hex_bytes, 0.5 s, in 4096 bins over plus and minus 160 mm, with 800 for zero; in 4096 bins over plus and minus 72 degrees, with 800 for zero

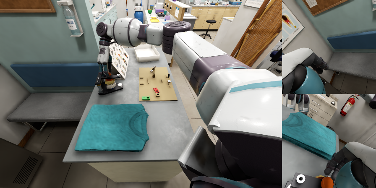R -229 428 630, -2 100 0, -21 0 -98, 39, tips 22 28 153, 34 87 155, 9 88 154. L -564 108 208, 0 100 0, 73 0 -68, 119, tips 22 14 152, 30 -130 154, 6 -130 154. Base. Head -47 45. Camera 572, 0 71 70, 100 0 0

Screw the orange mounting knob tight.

7F77FD7FF7F57FD742AC9800800800800800800800800800800800800800800800000800800800800800800800800800800800800800800
